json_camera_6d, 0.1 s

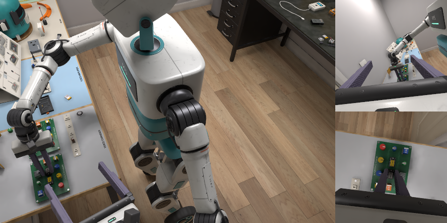R -469 229 1083, 9 80 59, -91 30 -27, 22. L -221 165 685, -65 -56 52, 73 -26 63, 128. Base. Camera 1814, 2 -62 -78
{"right": {"position": [-0.469, 0.229, 1.083], "rotation": [0.394, 0.513, -0.763, -0.914, 0.303, -0.269], "gripper": 0.022}, "left": {"position": [-0.221, 0.165, 0.685], "rotation": [0.217, -0.786, -0.578, 0.731, -0.261, 0.630], "gripper": 0.128}, "base": [0.000, 0.000, 0.000]}

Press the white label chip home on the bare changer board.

{"right": {"position": [-0.467, 0.227, 1.075], "rotation": [0.395, 0.512, -0.762, -0.914, 0.304, -0.269], "gripper": 0.022}, "left": {"position": [-0.221, 0.165, 0.685], "rotation": [0.217, -0.787, -0.578, 0.730, -0.262, 0.631], "gripper": 0.128}, "base": [0.000, 0.000, 0.000]}
